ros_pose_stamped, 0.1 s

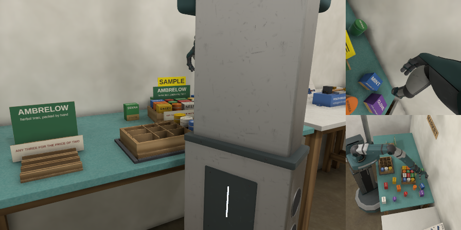R 506 565 222, 37 -7 -92, 19 98 0, 51, tips 16 14 124, 21 79 125, 4 80 125. Base. Camera -641 -242 322, 74 63 -25, 65 -76 0
pose: {position: {x: 0.5056, y: 0.5646, z: 0.2220}, orientation: {x: 0.092, y: 0.977, z: -0.020, w: 0.193}}
gripper: {position: 0.0510}
thumb: {thumb_x: 0.0156, thumb_y: 0.0136, thumb_z: 0.1244}
index: {index_x: 0.0211, index_y: 0.0795, index_z: 0.1253}
middle: {middle_x: 0.0041, middle_y: 0.0797, middle_z: 0.1253}
base: {forward: 0.0000, left: 0.0000, turn_left: 0.000}

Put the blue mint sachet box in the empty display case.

pose: {position: {x: 0.5046, y: 0.5643, z: 0.2228}, orientation: {x: 0.092, y: 0.976, z: -0.020, w: 0.194}}
gripper: {position: 0.0512}
thumb: {thumb_x: 0.0157, thumb_y: 0.0129, thumb_z: 0.1244}
index: {index_x: 0.0211, index_y: 0.0790, index_z: 0.1253}
middle: {middle_x: 0.0041, middle_y: 0.0799, middle_z: 0.1254}
base: {forward: 0.0195, left: 0.0001, turn_left: 0.007}
